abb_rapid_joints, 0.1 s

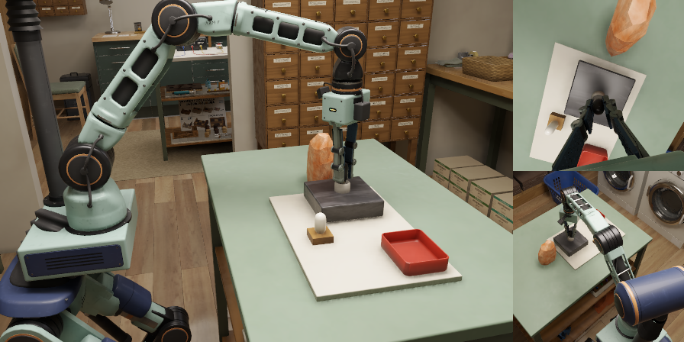R joints -2 33 -16 72 9 76 42, 595 -78 104, 0 0 -100, 82 57 0, 21. Torso joints 227. Base. Camera 251 -984 499, 15 91 -38, 99 -17 -3
MoveAbsJ [-1.8,33.0,-15.5,71.9,8.6,76.0,41.8], vmax, fine, tool0;
g_MoveTo 21.3;
Set_torso [226.6];
Set_base [0.0,0.0,0.0];

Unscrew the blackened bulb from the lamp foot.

MoveAbsJ [2.0,32.7,-9.8,71.8,6.0,76.3,16.5], vmax, fine, tool0;
g_MoveTo 12.7;
